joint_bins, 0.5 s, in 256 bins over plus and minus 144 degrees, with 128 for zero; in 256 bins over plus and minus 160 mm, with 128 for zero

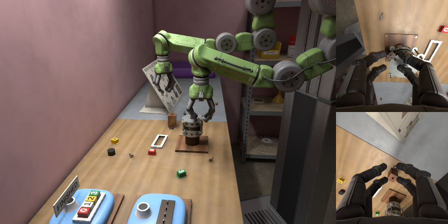R joints 20 -10 83 28 136 125 -74, 502 -353 175, 0 0 -100, -99 -16 0, 20, tips 18 -18 146, 18 18 147, -18 18 146, -18 -18 146. L joints -27 -17 63 63 133 139 -46, 427 -4 150, -4 -9 -100, 93 -36 0, 25, tips 18 21 147, 18 -21 147, -18 -21 147, -18 21 147. Torso joints 801. Base. Camera 768 906 563, -20 -91 -37, -97 23 -4

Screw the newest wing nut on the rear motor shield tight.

128 128 128 128 128 128 128 41 128 128 128 128 128 128 128 128 128 128 128 128 126 131 117 140 124 128 185 51 128 128 128 128 128 128 128 128 128 128 128 128 128 128 128 128
